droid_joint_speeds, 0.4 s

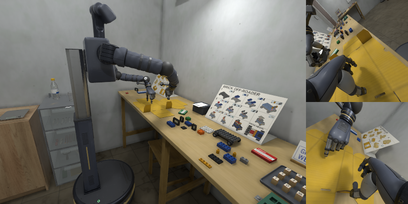R joints 77 24 -104 68 121 -31 -50, 604 -22 93, 3 12 -99, 30 95 12, 22, tips 17 21 106, 17 73 108, 6 44 74, -10 40 66, -21 39 60. L joints 38 36 -54 89 79 -64 -54, 485 108 41, 1 0 -100, -4 100 0, 49, tips 15 -3 125, 15 -91 126, 6 -43 74, -10 -40 66, -22 -39 60. Torso joints 851. Base. Camera -94 -1082 477, 44 84 -32, 89 -45 3

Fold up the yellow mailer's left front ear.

[0.33, 0.09, -0.47, 0.77, -0.32, 0.19, 0.47, 0.52, -0.001, -0.039, 0.044, -0.004, 0.036, 0.044, 0.000, 0.000, 0.000, 0.000, 0.000, 0.000, 0.000, 0.000, 0.000, 0.07, 0.13, 0.33, -0.43, 0.48, -0.04, -0.43, 0.70, 0.003, -0.038, -0.045, 0.005, 0.045, -0.044, 0.000, 0.000, 0.000, 0.000, 0.000, 0.000, 0.000, 0.000, 0.000, -0.002, 0.000, 0.000, 0.000]
